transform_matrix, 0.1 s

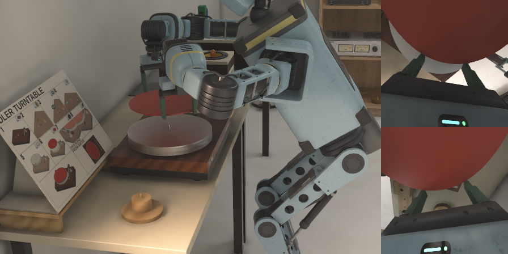R 500 10 187, -4 6 -100, 92 39 -1, 91. L 389 260 189, 2 -8 -100, -91 -41 2, 91. Base. Camera 101 1946 856, 14 -91 -39, -99 -13 -5
right matrix: -0.391 0.920 -0.039 0.500 0.918 0.393 0.060 0.010 0.070 -0.012 -0.997 0.187; gripper: 0.091
left matrix: 0.412 -0.911 0.020 0.389 -0.908 -0.412 -0.081 0.260 0.082 0.015 -0.997 0.189; gripper: 0.091
base: 0.000 0.000 0.000

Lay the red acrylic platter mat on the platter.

right matrix: -0.343 0.939 -0.032 0.486 0.935 0.344 0.087 0.051 0.093 0.000 -0.996 0.177; gripper: 0.090
left matrix: 0.363 -0.931 0.023 0.384 -0.927 -0.364 -0.092 0.295 0.094 0.012 -0.996 0.180; gripper: 0.090
